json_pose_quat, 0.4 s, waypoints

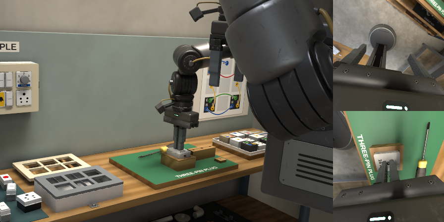R 592 -327 945, 0 0 -100, 99 -14 0, 7. L 313 -48 1228, 0 0 -100, 0 -100 0, 110. Camera -69 762 1344, 54 -81 -22, -82 -56 7
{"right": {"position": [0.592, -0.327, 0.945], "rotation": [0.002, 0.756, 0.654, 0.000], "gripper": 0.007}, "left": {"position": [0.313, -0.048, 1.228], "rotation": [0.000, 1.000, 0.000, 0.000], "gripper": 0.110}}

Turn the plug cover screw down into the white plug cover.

{"right": {"position": [0.592, -0.327, 0.944], "rotation": [-0.001, 0.975, 0.220, 0.002], "gripper": 0.000}, "left": {"rotation": [0.000, 1.000, 0.001, 0.000]}}
